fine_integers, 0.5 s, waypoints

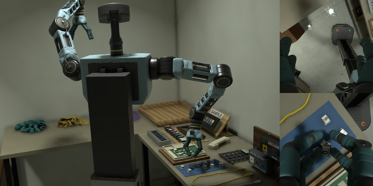R 200 -337 82, -40 11 -91, 14 99 6, 9, tips 19 -13 131, 19 12 131, -19 14 131, -19 -14 131. L 468 346 711, 0 0 -100, 0 -100 0, 112, tips 19 66 131, 19 -66 131, -19 -66 131, -19 66 131. Base. Camera -1552 -481 836, 95 22 -22, 22 -97 -6
20030,-33721,8175,-1702,-27094,-1238,904,1858,-1284,13124,1857,1240,13099,-1857,1384,13131,-1857,-1410,13136,46783,34577,71102,-31415,-5,2,11170,1856,6608,13105,1857,-6611,13103,-1857,-6610,13103,-1857,6611,13102,0,0,0

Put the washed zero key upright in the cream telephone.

30651,-25951,7996,6500,-24350,-1382,906,1858,-1285,13128,1857,1217,13134,-1857,884,12931,-1857,-801,13009,47087,34680,71000,-31425,-5,11,11170,1856,6608,13105,1857,-6611,13103,-1857,-6610,13103,-1857,6611,13102,-7,0,-2
